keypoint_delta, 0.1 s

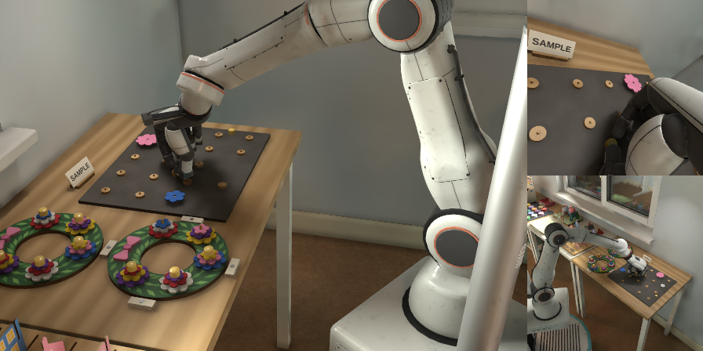R -202 670 1135, 0 100 0, -51 0 86, 4, tips 25 47 154, 26 82 157, 9 62 106, -14 57 94, -31 55 85. Base. Camera 683, -1 52 86, 100 2 0

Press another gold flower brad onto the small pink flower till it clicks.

R500500500497500504502500496t500504500i500495500m500500500r500500500l500500500 B500500500
